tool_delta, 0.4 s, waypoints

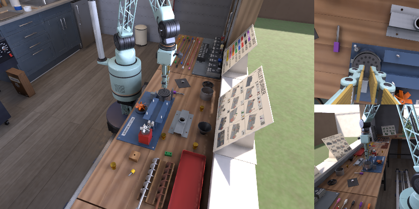R 72 671 955, 0 100 0, -31 0 -95, 13. Base. Camera 823, 2 66 75, 100 -3 0

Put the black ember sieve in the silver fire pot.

R500500512500500500487 B500500500
